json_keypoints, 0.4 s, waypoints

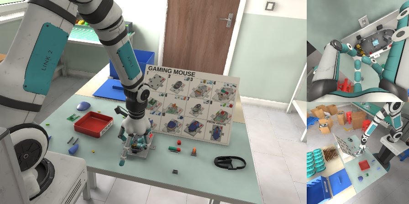R 457 -158 46, 9 1 -100, 17 -99 0, 19, tips 0 -18 133, 113 -36 129, 10 14 133, -11 14 133, -112 -37 129. Base. Camera -242 -345 659, 85 16 -50, 22 -97 7
{"arm": {"points": [446.8, -159.2, 165.2, 453.8, -138.2, 45.6, 460.4, -177.0, 45.7], "thumb": [0.0, -17.6, 132.8], "index": [112.6, -36.4, 129.1], "middle": [10.4, 14.3, 132.8], "ring": [-10.8, 14.1, 132.8], "little": [-112.4, -36.8, 129.5]}, "base": [0.0, 0.0, 0.000]}

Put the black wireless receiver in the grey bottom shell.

{"arm": {"points": [447.0, -159.3, 149.1, 453.8, -138.3, 29.5, 460.6, -176.9, 29.6], "thumb": [0.0, -17.8, 132.9], "index": [112.7, -36.4, 129.0], "middle": [10.6, 14.5, 133.0], "ring": [-10.8, 14.3, 132.7], "little": [-112.5, -36.9, 129.8]}, "base": [0.0, -0.2, 0.000]}
